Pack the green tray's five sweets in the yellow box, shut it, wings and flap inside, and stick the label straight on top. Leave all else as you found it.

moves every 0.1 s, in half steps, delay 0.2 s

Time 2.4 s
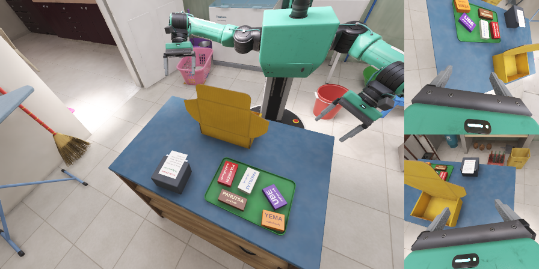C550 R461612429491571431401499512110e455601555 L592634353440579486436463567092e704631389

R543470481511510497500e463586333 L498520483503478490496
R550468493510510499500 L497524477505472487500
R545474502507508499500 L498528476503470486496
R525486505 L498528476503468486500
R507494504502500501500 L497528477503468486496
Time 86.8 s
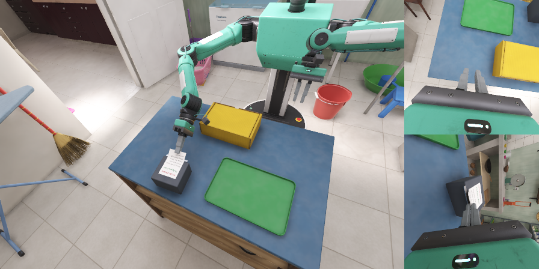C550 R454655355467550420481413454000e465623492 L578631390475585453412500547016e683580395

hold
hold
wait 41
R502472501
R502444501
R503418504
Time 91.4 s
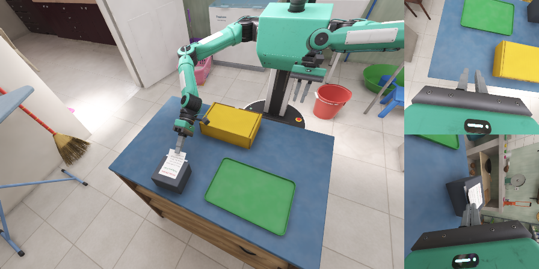C550 R454655355467550420481413453000e465623492 L578631390475585453412500547016e683580395

R505404507
R520406518e498454503
R540422531500502500500e494456515
R557454550e486474529
R571486561500502500500e483498530
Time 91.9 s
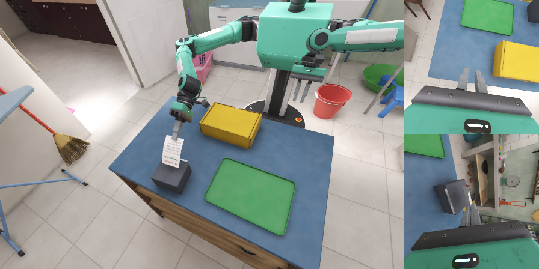C550 R456634356467550420481413454000e464613494 L578631390475585453412500547016e683579395

R576502565500504500500e485506526
R578510565500504500500e488502525
R578510565500504500500
R578508565500504500500
R577510566
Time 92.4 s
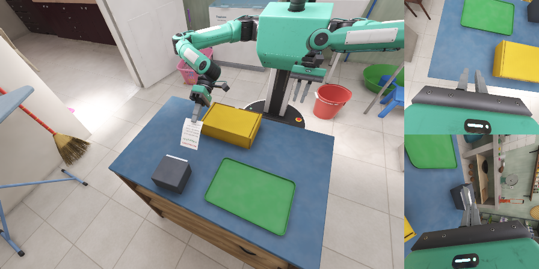C550 R477630374464550421480413455000e460609502 L578632390475585454412500547016e683579395

R577512566501502498500
R578512565501504498500
R578510565500504500500
R578510565500504500500e505498487
R577510564500504500500e508490482
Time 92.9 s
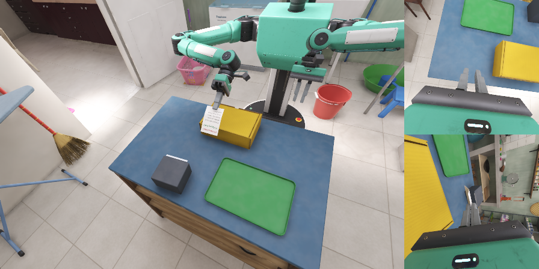C550 R499633392462550422478413455000e459610506 L578631390475585453412500547016e683580395

R568508554e510494478
R554508542
R530504524501502498500
hold
R501500503
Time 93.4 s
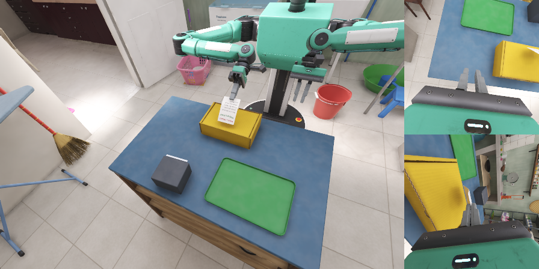C550 R515635405460549423478413456000e461609501 L578632390475585453412500547016e683580395

hold
R501502503
R500516500
R500532500500502500500
R500534500
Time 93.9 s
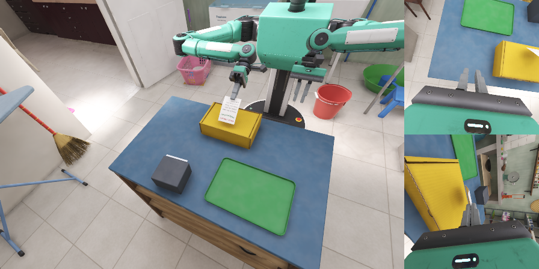C550 R516635407460550423477413456000e461609501 L578632390475585453412500547016e683580395

R501530503
R503530506
R506532510
R507532513
R507530513
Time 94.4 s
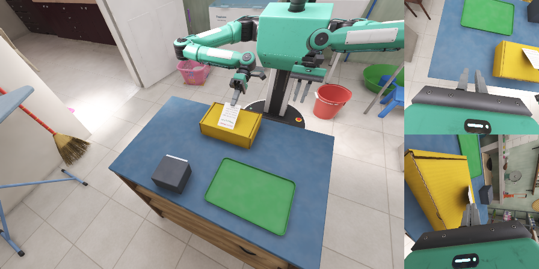C550 R516645407460550423476413456000e461615500 L578632390475585453412500547016e683580395

R506526510
R505520507
R503512506
R502506505500500500513
hold
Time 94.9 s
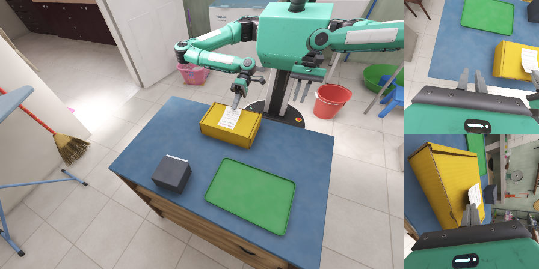C550 R518652409459550423476413456000e461619500 L578632390475585453412500547016e683580395

hold
hold
hold
R505492507
R509486517
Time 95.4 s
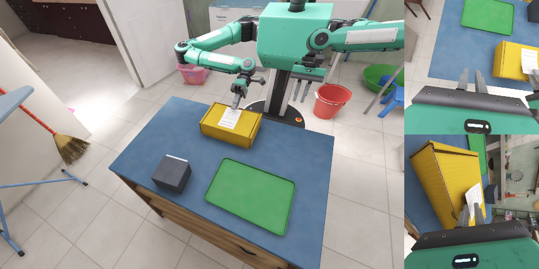C550 R518653410460550423476413456013e461620500 L578631390475585453412500547016e683580395

R515482527
R516480532
R512486520
R503494506
Re501492498
